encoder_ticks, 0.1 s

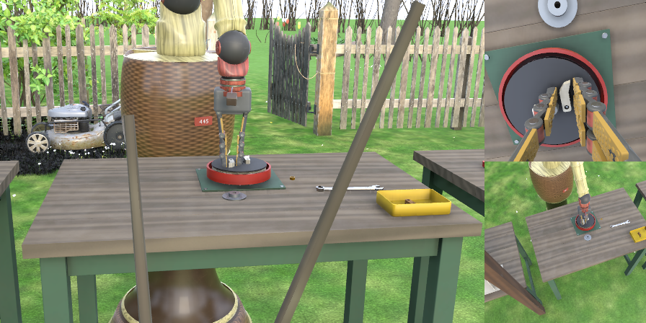R joints 10 23 48 85 0 25 -162, 549 -86 66, -1 0 -100, -46 -89 0, 23. Torso joints 384. Base. Camera 1823 -777 455, -84 48 -27, 49 87 2
2156,2311,2593,3010,2049,2328,204,23,384,0,0,2048

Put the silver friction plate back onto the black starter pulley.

2157,2308,2591,3011,2049,2331,203,23,384,0,0,2048
